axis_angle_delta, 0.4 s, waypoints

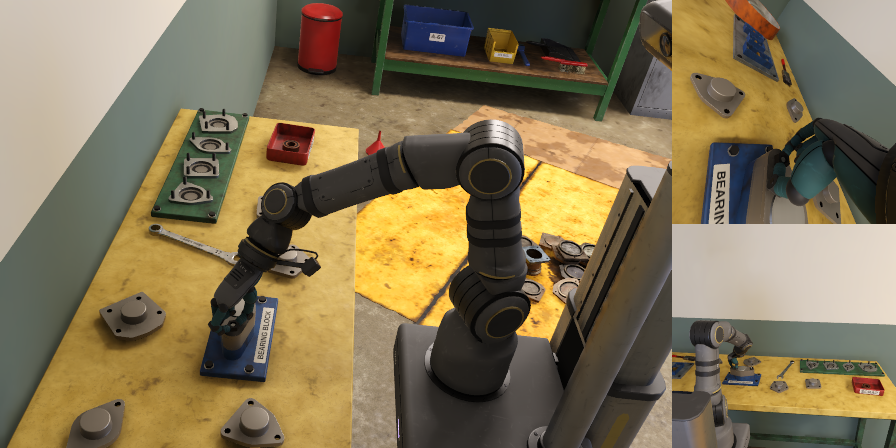R 462 49 66, 2 2 -100, 70 71 2, 4, tips 14 27 90, 15 51 91, 5 37 54. Base. Camera 350 812 836, -3 -81 -58, -99 -4 11

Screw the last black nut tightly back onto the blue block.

position: -0.1 0.0 0.0; rotation: 0.00 -0.01 -1.00 34.4; gripper: 0.0; thumb: 0.2 1.4 -0.7; index: 0.3 -1.5 -0.9; middle: 0.0 0.0 0.0
base: 0.0 0.0 0.0
